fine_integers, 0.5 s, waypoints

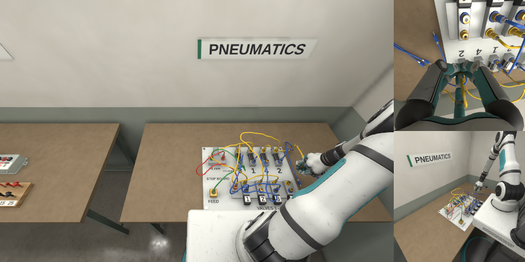R 406 -353 160, 20 16 -97, 80 54 25, 10, tips 0 -8 144, 9 -2 145, 10 11 145, -10 14 145, -10 -3 146. Base. Camera 18 185 933, 64 0 -77, 0 -100 0
40615,-35335,15985,14079,26736,3601,1013,0,-791,14353,903,-197,14494,972,1054,14484,-978,1383,14524,-1022,-306,14559,0,0,0

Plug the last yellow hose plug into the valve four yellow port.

37034,-32319,11582,12571,27241,3603,0,0,-14,13874,-778,232,13403,-146,-223,13512,16,-46,13485,780,292,13362,-1,-30,0
